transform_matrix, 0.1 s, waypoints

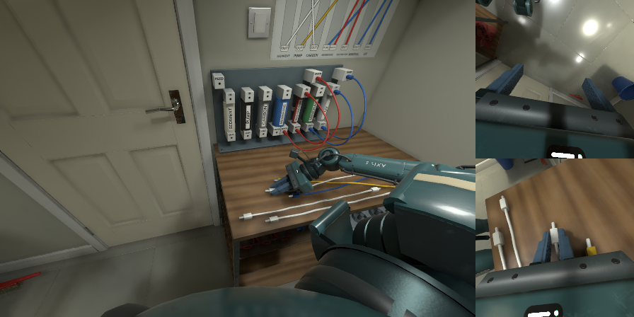R 347 -375 15, 41 62 -67, 83 -55 0, 15. L 301 378 210, 0 0 -100, 1 100 0, 110. Base. Head -34 38. Camera 101 -48 460, 65 -44 -61, -56 -83 0
right matrix: 0.370 0.833 0.411 0.347 0.555 -0.553 0.621 -0.375 0.745 -0.002 -0.667 0.015; gripper: 0.015
left matrix: -1.000 0.007 0.002 0.301 0.007 1.000 -0.005 0.378 -0.002 -0.005 -1.000 0.210; gripper: 0.110
base: 0.000 0.000 0.000
head: -0.591 0.662

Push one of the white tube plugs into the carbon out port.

right matrix: 0.377 0.828 0.415 0.347 0.552 -0.561 0.617 -0.375 0.743 -0.004 -0.669 0.016; gripper: 0.000
left matrix: -1.000 -0.002 0.000 0.301 -0.002 1.000 -0.002 0.379 0.000 -0.002 -1.000 0.210
head: -0.579 0.657
